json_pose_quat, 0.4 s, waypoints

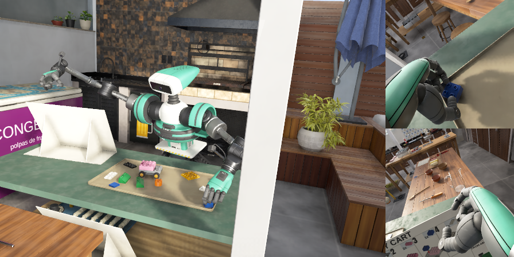R 580 -421 337, 20 80 -57, 97 -25 -1, 22, tips 16 21 106, 17 73 107, 6 44 74, -10 40 66, -22 39 59. L 598 538 19, 1 -22 -98, -100 -3 -1, 16, tips 17 -25 106, 17 -68 107, 6 -44 74, -10 -40 66, -22 -39 59. Base. Camera 1514 989 568, -83 -49 -25, -52 85 7
{"right": {"position": [0.580, -0.421, 0.337], "rotation": [0.288, -0.702, -0.541, -0.363], "gripper": 0.022, "thumb": [0.016, 0.021, 0.106], "index": [0.017, 0.073, 0.107], "middle": [0.006, 0.044, 0.074], "ring": [-0.010, 0.040, 0.066], "little": [-0.022, 0.039, 0.059]}, "left": {"position": [0.598, 0.538, 0.019], "rotation": [0.073, 0.714, -0.692, 0.081], "gripper": 0.016, "thumb": [0.017, -0.025, 0.106], "index": [0.017, -0.068, 0.107], "middle": [0.006, -0.044, 0.074], "ring": [-0.010, -0.040, 0.066], "little": [-0.022, -0.039, 0.059]}, "base": [0.000, 0.000, 0.000]}

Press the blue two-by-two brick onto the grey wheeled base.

{"right": {"rotation": [0.285, -0.705, -0.538, -0.363], "gripper": 0.023, "middle": [0.006, 0.043, 0.074], "ring": [-0.010, 0.041, 0.066], "little": [-0.021, 0.039, 0.059]}, "left": {"position": [0.599, 0.538, 0.019], "rotation": [0.074, 0.711, -0.694, 0.081], "gripper": 0.000, "thumb": [0.017, -0.028, 0.105], "index": [0.018, -0.064, 0.107], "middle": [0.006, -0.044, 0.069], "ring": [-0.010, -0.040, 0.062], "little": [-0.021, -0.039, 0.056]}}
